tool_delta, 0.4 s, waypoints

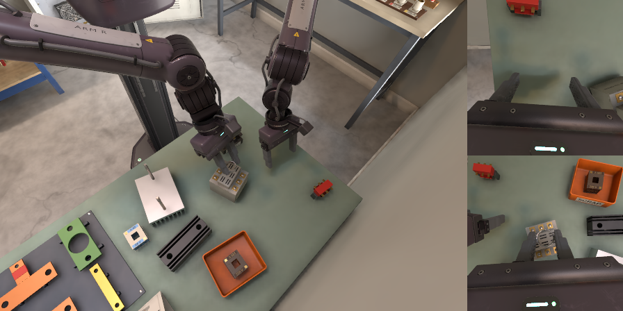R 15 551 285, 36 88 -31, -65 0 -76, 30. L 170 635 363, 21 93 -29, -80 0 -59, 86. Base. Camera 1568, 4 87 49, 100 -4 0

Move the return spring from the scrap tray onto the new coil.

R397402486508499485497 L588460537499502501501 B500500500
